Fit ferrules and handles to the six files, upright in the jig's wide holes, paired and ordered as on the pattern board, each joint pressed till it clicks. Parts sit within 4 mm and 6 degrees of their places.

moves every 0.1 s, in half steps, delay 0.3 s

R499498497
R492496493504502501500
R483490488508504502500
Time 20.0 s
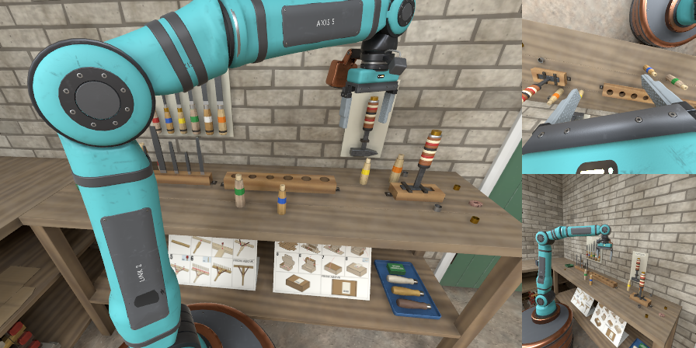C529 R566544395500600500405500469110

R460482474517508506500
R435472460527514507500
R410464445535518509500
R392462434541520508500
R387462431543522508500
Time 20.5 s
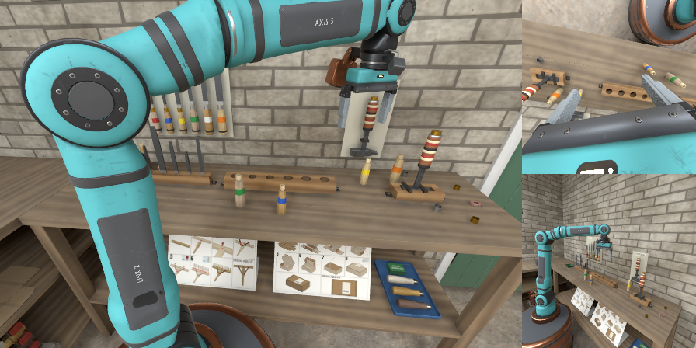C529 R564543394499600503404500471110

R386466431547522508500
R389466432550524508500
R390468433554526508500
R387468431556528505500
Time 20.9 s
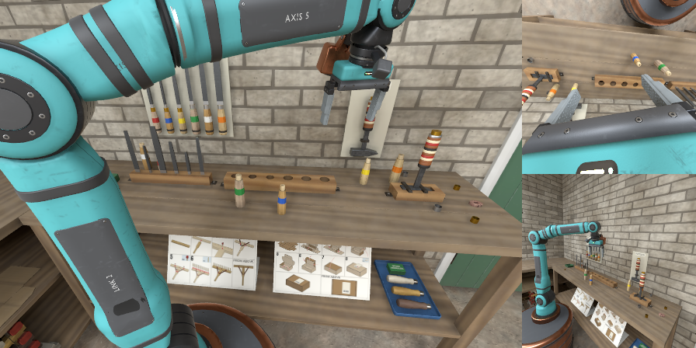C529 R550538386496597523402500480110

R384468429559528502500
R387470429555526500500
R391472431553526498500
R409478441542522498500
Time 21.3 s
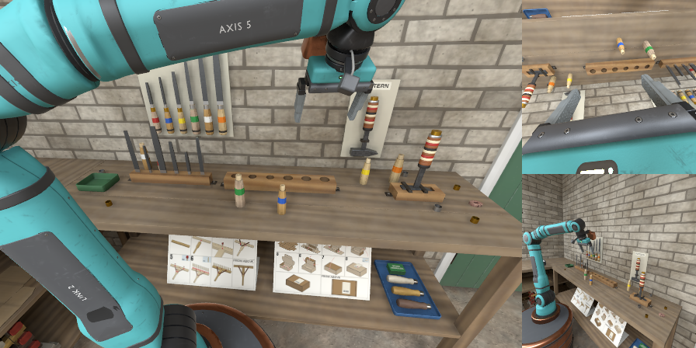C529 R535534377496589545400500491110

R431484455532516498500
R457490470520510499500
R480494484
hold
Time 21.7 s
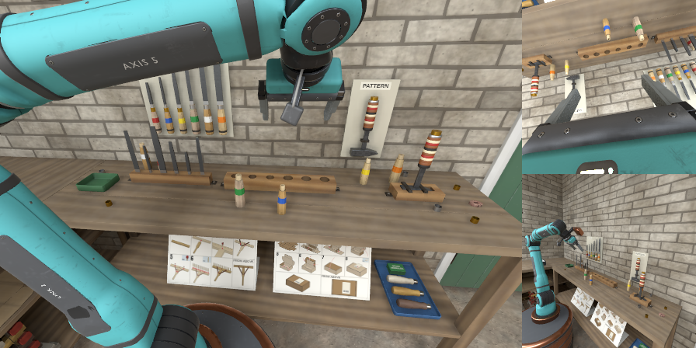C529 R516529365506570571400500507110

hold
hold
hold
hold
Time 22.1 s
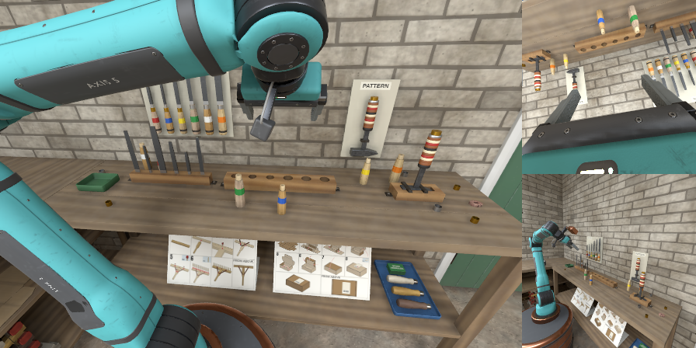C529 R511528362509563577401500512110

R504498496
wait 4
E497510
E490535
E481569
E473598
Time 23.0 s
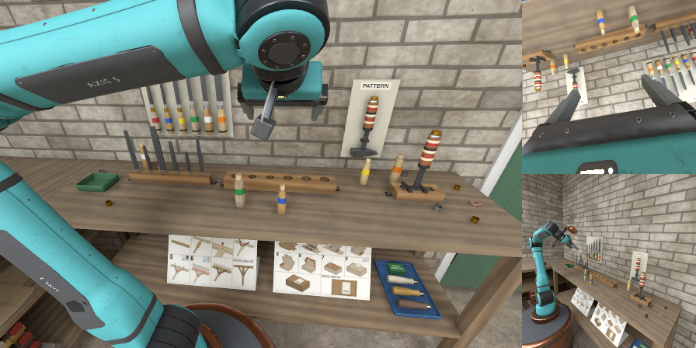C529 R511528361509563577401500512110

E469611
E472602
E480573
hold
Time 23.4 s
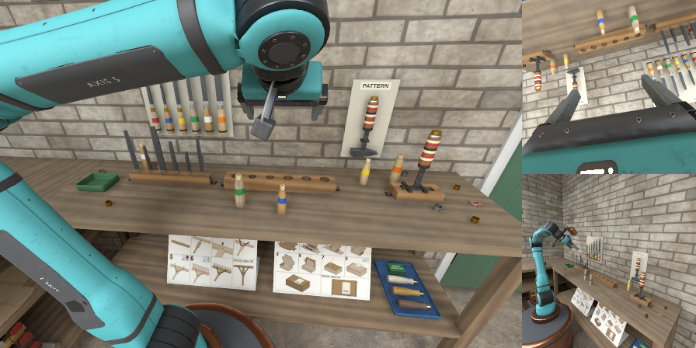C529 R511528361509563577401500512110

hold
hold
hold
hold
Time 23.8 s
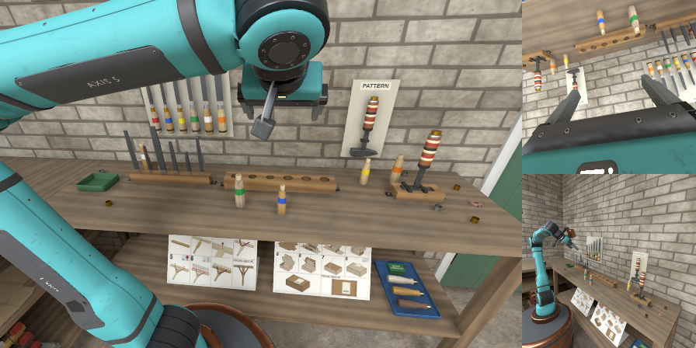C529 R511528361509563577401500512110

hold
R503512506494500501460
R504526518488500501460
R506550536480500502460
R508568549472498503464
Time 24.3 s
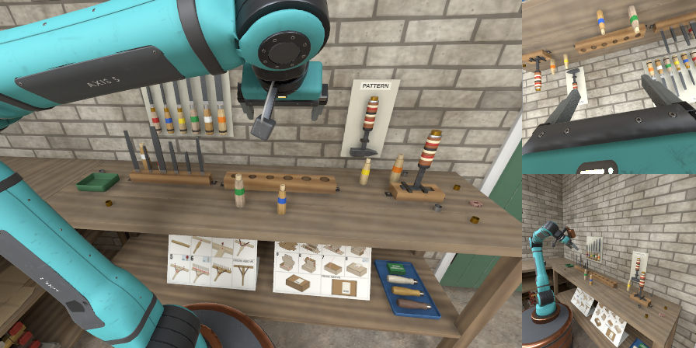C529 R511528361509563577401500512109

R511584559466498504500
R512592565462498504500
R512594567460500504500
R510596571460500502500
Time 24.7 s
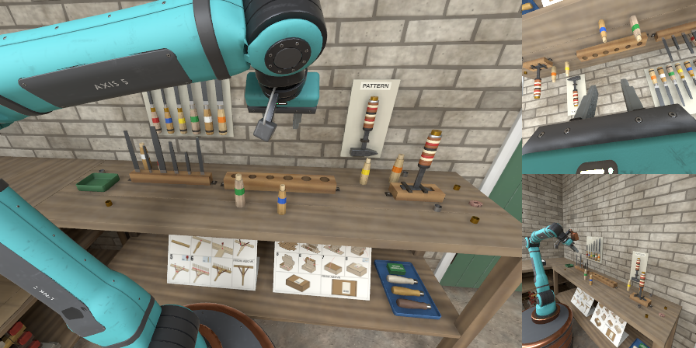C529 R512535367508571570401500511042

R510598571458500503500
R513604577456500505500
R513610581454500505500
R513616585452498505500
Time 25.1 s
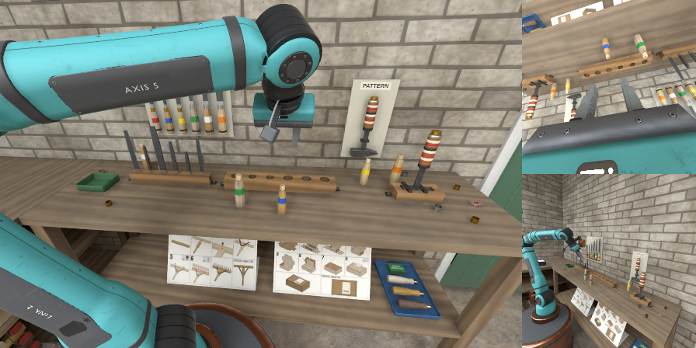C529 R513550377506584553401500511042

R512618587450498506500
R512616587450498506500
R511612583452500505500
R510596571458500502500
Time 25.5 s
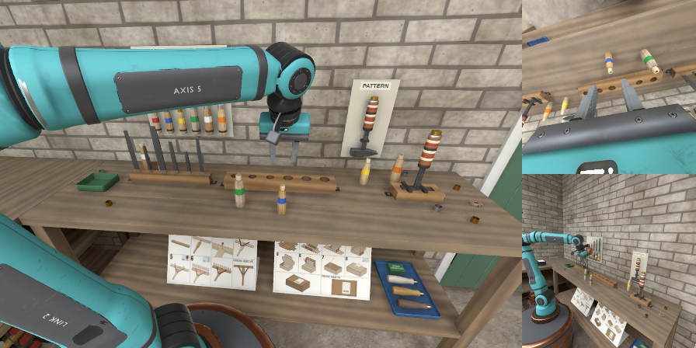C529 R515566389503595531401500511042

R508574553468500501500
R504546534480498502500
hold
R501508506496500500500
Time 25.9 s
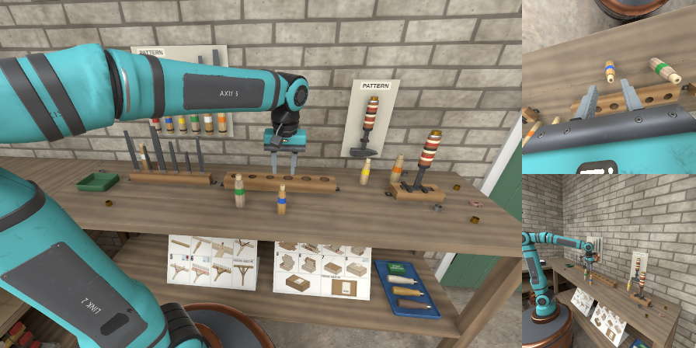C529 R517583402501600506401500511042

hold
hold
hold
hold
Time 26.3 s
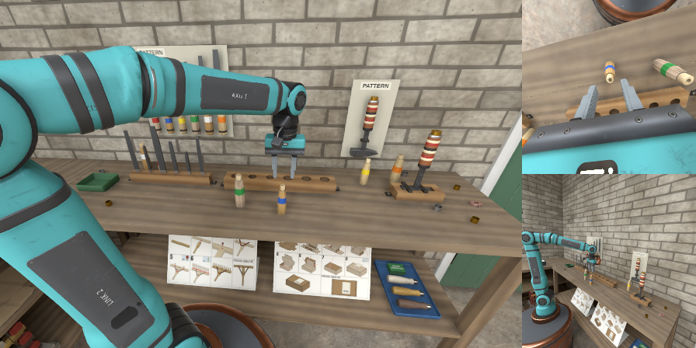C529 R517588405500600500401500510042

hold
hold
R496496496
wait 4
R500510500
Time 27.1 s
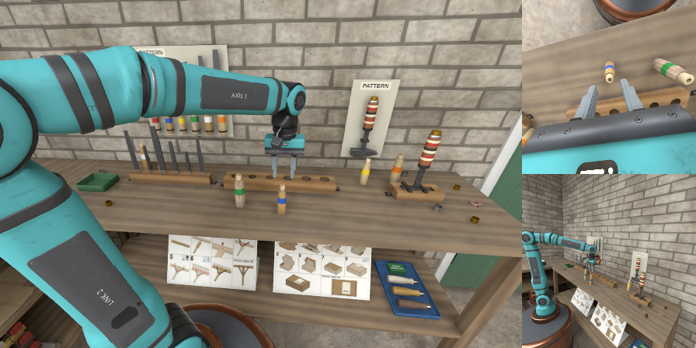C529 R517588405500600500401500510042

R500524500
R498542500
R498552500
R498552500
R500546498
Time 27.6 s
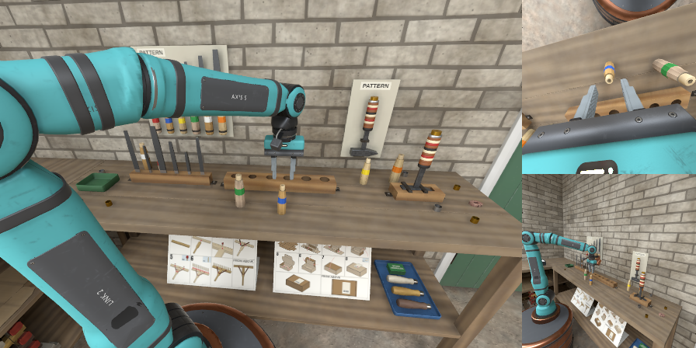C529 R517590406500600500401500510042

R500530498
hold
hold
R500500498502500500460
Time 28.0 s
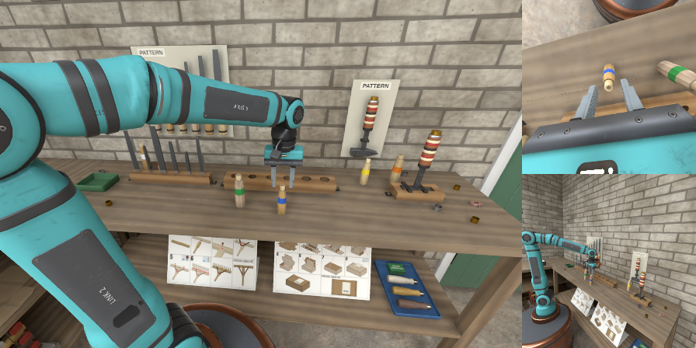C529 R517597406500600500401500510042

R500498498502500500460
R500498498500500502466
hold
hold
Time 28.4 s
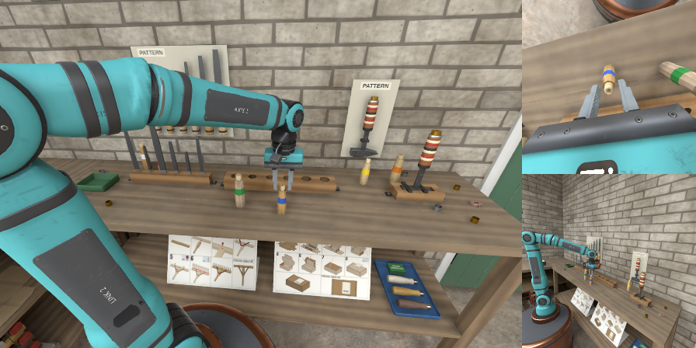C529 R517599406500600500401500510023

R498498498500500500500
hold
hold
hold
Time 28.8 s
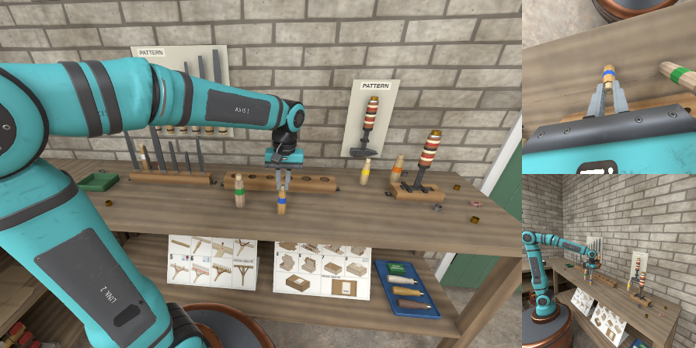C529 R517599406500600500401500510014

hold
R500484498
R498468500
R491440511
R481422528
R464420558
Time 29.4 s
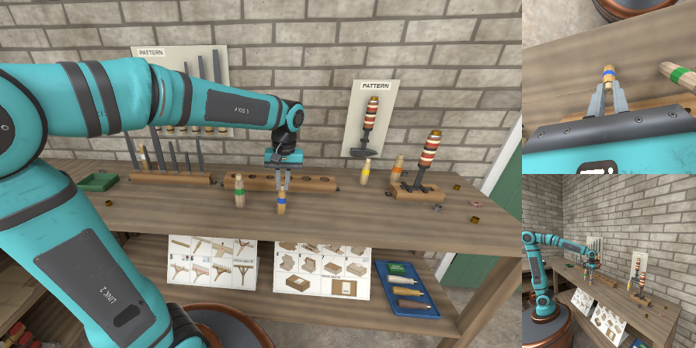C529 R517599406500600500401500510014

R449432586
R435454607
R428470618
R422482623
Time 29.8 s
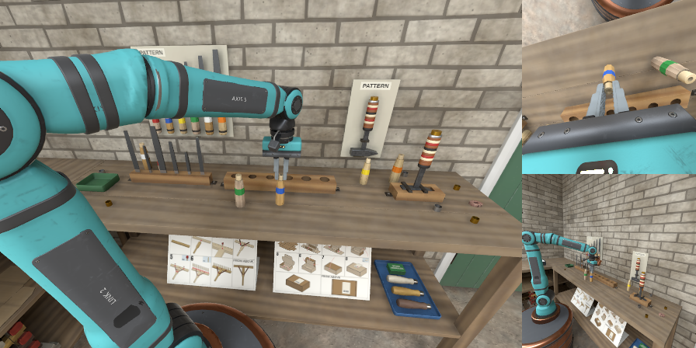C529 R515589409500600500401500510014

R422490623
R424492621
R429496612
R443496590
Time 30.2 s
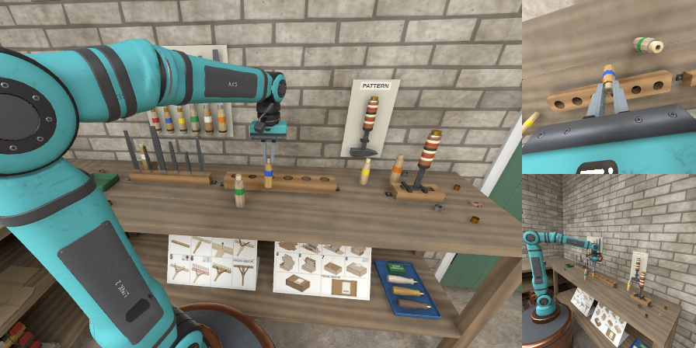C529 R505584426500600499401500510014

R458498565
R476496537
hold
R495496507
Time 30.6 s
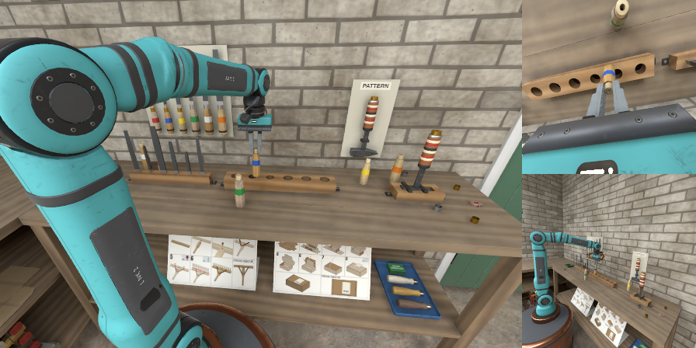C529 R494583444500600499401500510014

hold
hold
hold
R498508498
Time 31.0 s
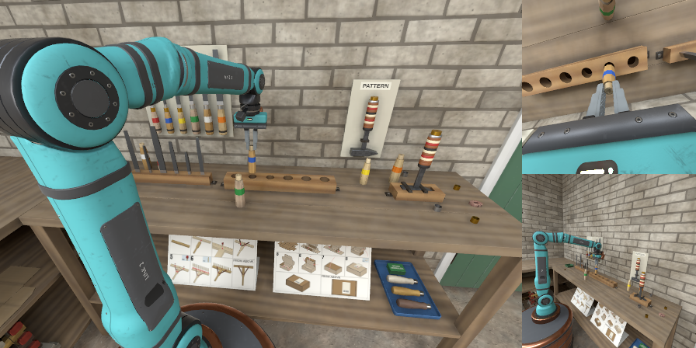C529 R491583449500600500401500510014

R498520498
R498532498
R498538496
R500546496
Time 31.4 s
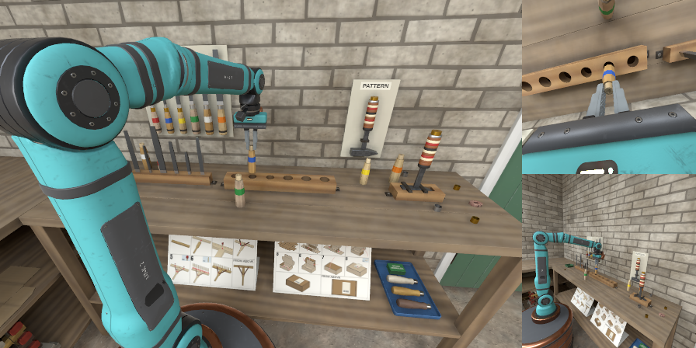C529 R491583449500600500401500510014

R500550498
R500550498
R498542498
R498528498
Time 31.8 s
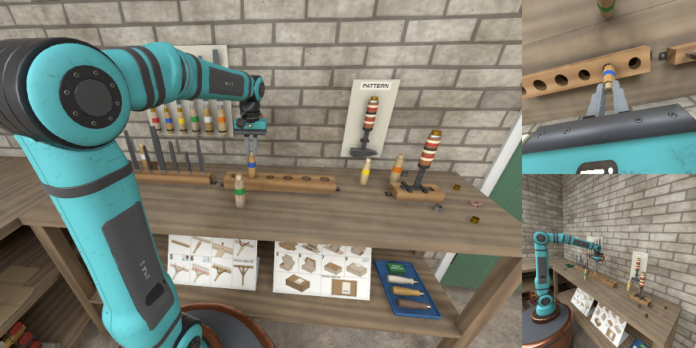C529 R491589449500600500401500510014

R498514498500500500522
hold
R500500498
hold
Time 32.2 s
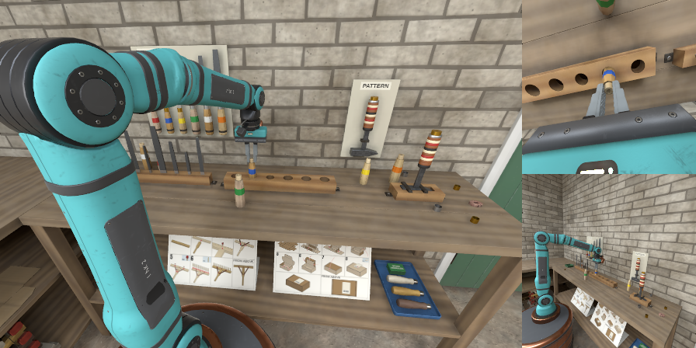C529 R491596449500600500401500510014

hold
hold
hold
R498482496
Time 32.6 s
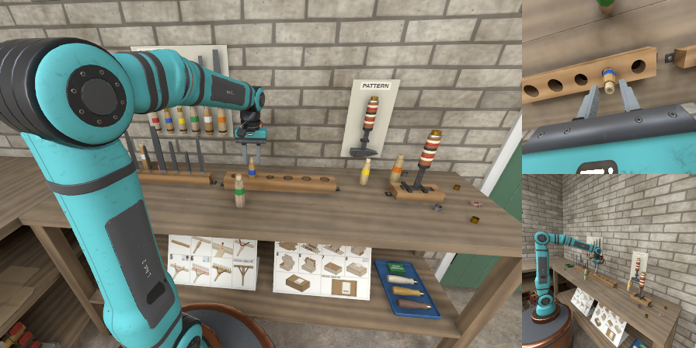C529 R491597449500600500401500510036

R497466492
R491444469
R482434440
R470440403
R461454375502500500506
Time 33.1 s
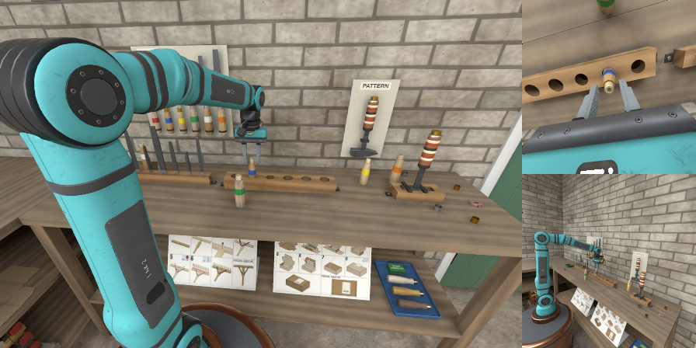C529 R491595449500600499401500510036

R457472362
R458480364
R466488387
R473492416
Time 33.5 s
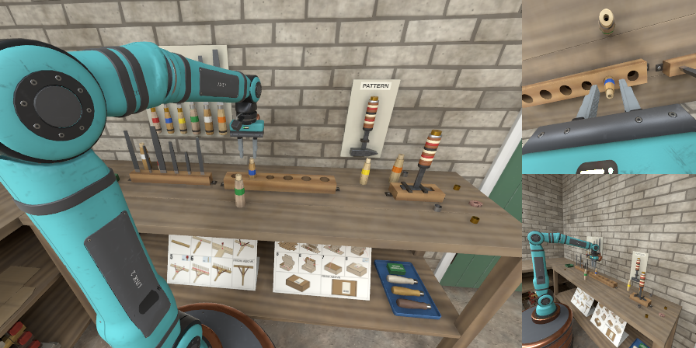C529 R488587438500600500401500510042

R485496449
hold
hold
hold
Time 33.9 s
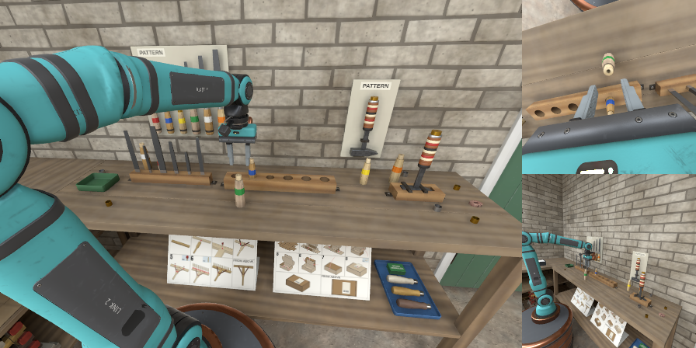C529 R482584419500600501401500510042

hold
R500510496
R500524498
R500540498
R502550498
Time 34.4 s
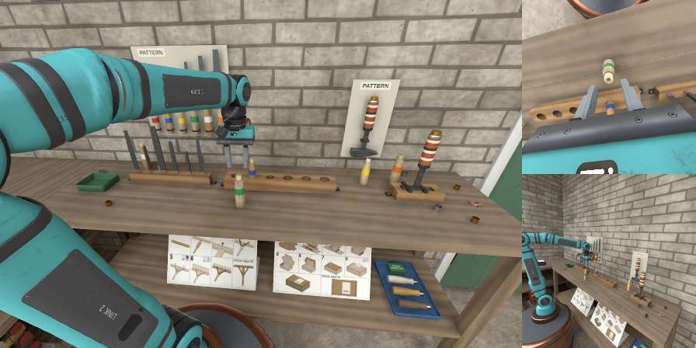C529 R481584416500600500401500510042

R500552498
R500546498
R500530498
hold
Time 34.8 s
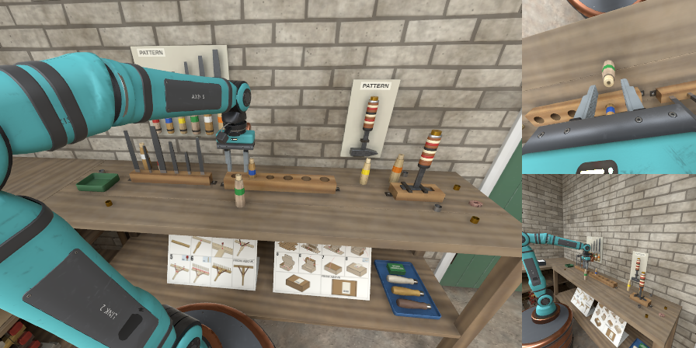C529 R481589416500600500401500510042

hold
R500500498500500500460
R500498498500500500460
R500498498500500500461
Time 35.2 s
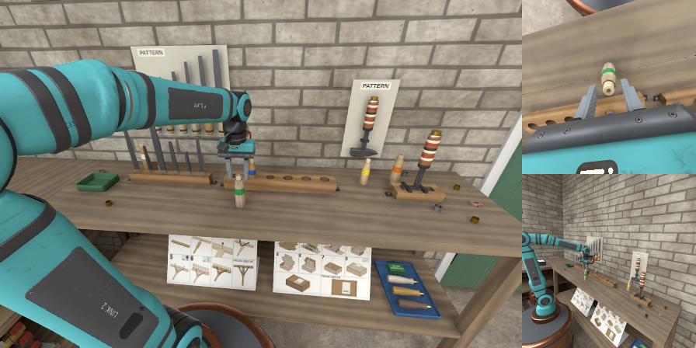C529 R481595416500600500401500510042

hold
hold
hold
R500484498
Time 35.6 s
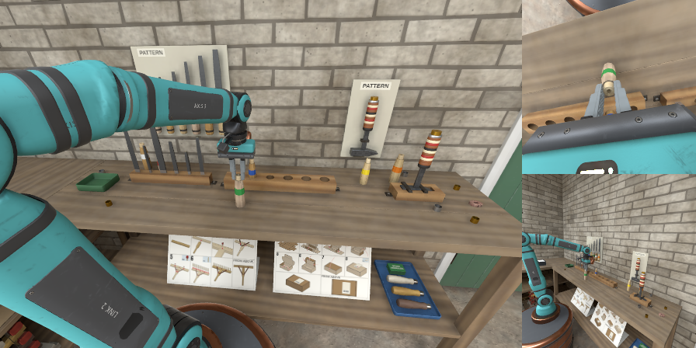C529 R481595416500600500401500510018

R502466500
R515438508
R534418521
R564420540
R593434559
R614458571
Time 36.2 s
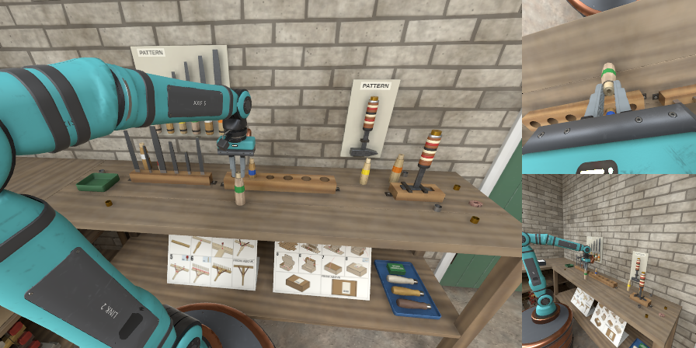C529 R481592417500600500401500510018

R625474578
R629484579
R629490579
R625494577
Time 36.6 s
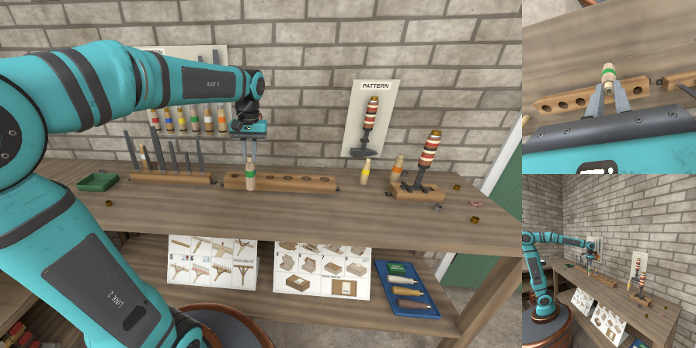C529 R493581424499600500401499510018

R618494572
R595496558
R569496543
R539496524
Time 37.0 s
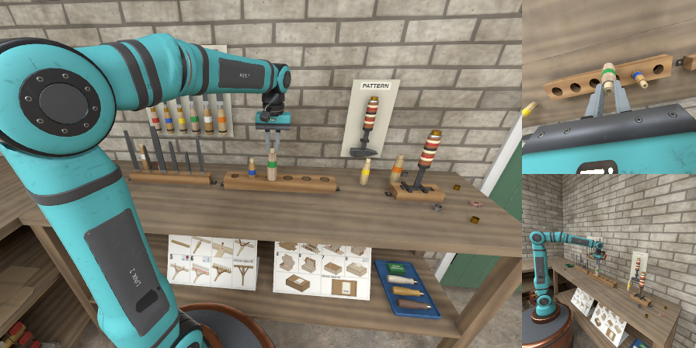C529 R510579435499600500401499510018

hold
hold
hold
hold
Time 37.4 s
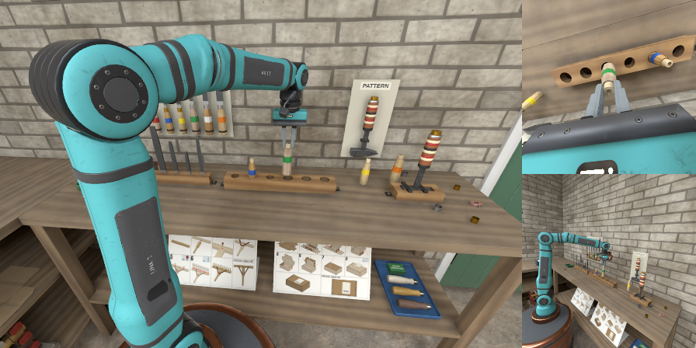C529 R525579445499600500401499510018

R500508498
R500518498
R500530498
R500538498
R500546498
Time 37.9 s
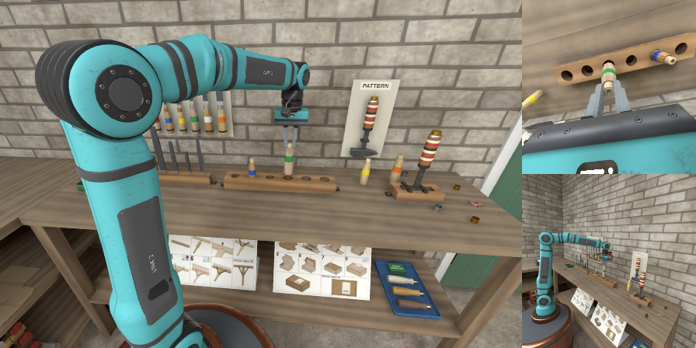C529 R526579445500600500401500510018

R500550498
R500548496
R500540496
R498526496
